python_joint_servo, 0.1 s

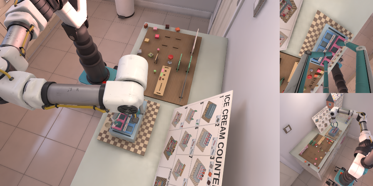R joints 113 64 -106 83 -83 98 15, 534 -406 960, -10 -4 -99, -99 -6 11, 65, tips 0 17 189, 44 23 199, -44 23 199. Torso joints 296. Base. Camera 695 -618 1615, -22 43 -88, 92 39 -4
arm.servo_j([1.974, 1.113, -1.845, 1.451, -1.443, 1.714, 0.261])
arm.gripper.move(0.065)
arm.move_thumb(0.000, 0.017, 0.189)
arm.move_index(0.044, 0.023, 0.199)
arm.move_middle(-0.044, 0.023, 0.199)
torso.move(0.296)
base.move(0.000, 0.000, 0.000)

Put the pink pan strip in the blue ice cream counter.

arm.servo_j([1.965, 1.090, -1.850, 1.419, -1.432, 1.734, 0.243])
arm.gripper.move(0.050)
arm.move_index(0.036, 0.022, 0.199)
arm.move_middle(-0.036, 0.022, 0.199)
